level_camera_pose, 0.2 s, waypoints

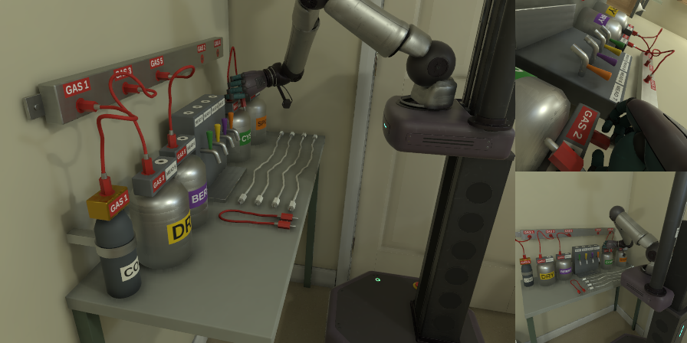R -103 285 1218, -94 26 23, -24 0 -97, 15, tips 17 26 107, 17 68 108, 6 44 73, -10 40 65, -22 41 57. Base. Camera 508, 0 41 91, 100 0 0
R474571555406526523476500403015t500500500i500500500m500500500r500500500l500500500 B500500500

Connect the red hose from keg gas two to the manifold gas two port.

R475571554406526523476500403015l501499502 B500501500
